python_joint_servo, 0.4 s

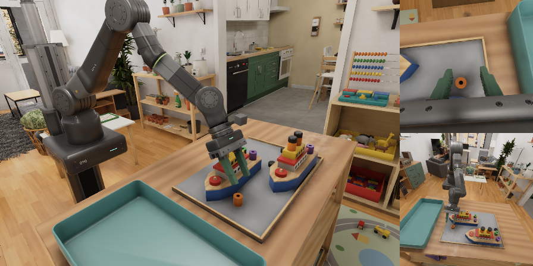R joints -20 57 73 -34 26 49, 760 137 904, 51 -7 -86, -5 -100 5, 45. Torso joints 479. Base. Camera 1042 -306 1271, -63 66 -41, 74 67 -6
arm.servo_j([-0.346, 0.993, 1.268, -0.585, 0.457, 0.859])
arm.gripper.move(0.045)
torso.move(0.479)
base.move(0.000, 0.000, 0.000)

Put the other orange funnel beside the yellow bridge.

arm.servo_j([-0.355, 0.997, 1.230, -0.332, 0.536, 0.620])
